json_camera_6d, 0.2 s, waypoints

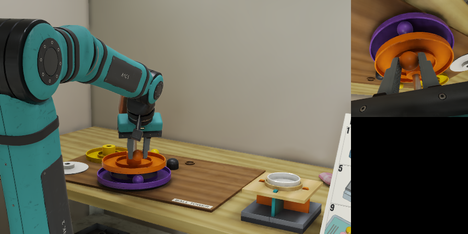R -101 98 1471, -10 79 61, -98 3 -20, 28. Camera 507, 1 -98 -21
{"arm": {"position": [-0.101, 0.098, 1.471], "rotation": [0.179, 0.613, -0.770, -0.979, 0.035, -0.200], "gripper": 0.028}}

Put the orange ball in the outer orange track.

{"arm": {"position": [-0.103, 0.124, 1.483], "rotation": [0.174, 0.613, -0.771, -0.980, 0.033, -0.195], "gripper": 0.026}}
